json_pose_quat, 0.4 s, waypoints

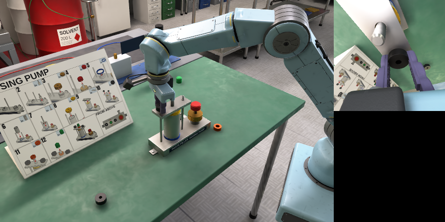R 612 185 180, 0 0 -100, -79 61 0, 29. Base. Camera 241 816 693, 38 -71 -59, -88 -48 0
{"arm": {"position": [0.612, 0.185, 0.180], "rotation": [0.001, -0.443, 0.896, 0.001], "gripper": 0.029}, "base": [0.000, 0.000, 0.000]}

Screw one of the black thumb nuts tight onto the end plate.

{"arm": {"position": [0.601, 0.179, 0.179], "rotation": [0.001, -0.004, 1.000, 0.000], "gripper": 0.019}}
